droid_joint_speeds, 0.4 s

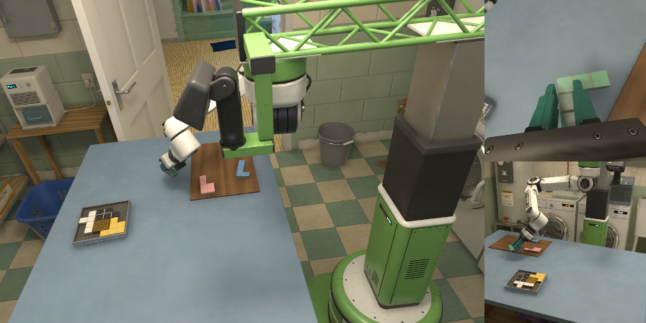R joints 94 84 -113 119 -156 70 94, 705 -337 927, 47 -54 -70, -75 -66 0, 25. Torso joints 493. Base. Camera 452 750 1693, -2 -81 -59, -99 8 -7

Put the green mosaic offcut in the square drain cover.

[-0.52, -0.01, 0.05, -0.15, 0.06, -0.23, -0.26, 1.00, 0.002, 0.000, 0.000, 0.000]
